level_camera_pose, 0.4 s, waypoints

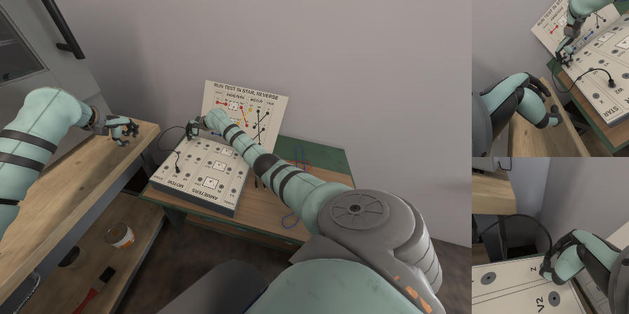R -179 510 562, -46 86 -23, -52 -5 85, 2, tips 15 27 90, 15 47 92, 5 37 53. L -314 389 388, 9 100 -2, -24 0 -97, 11, tips 14 -22 90, 14 -57 92, 6 -36 62. Base. Head -36 41. Camera 613, 7 75 66, 100 -9 0
R455628391454586477448495585002t500500500i500500500m500500500 L422597347509600498476500403011t500500500i500500500m500500500 B500500500 E500500

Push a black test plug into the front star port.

R455629390454586477448495585000t502518490i504484488m500501499
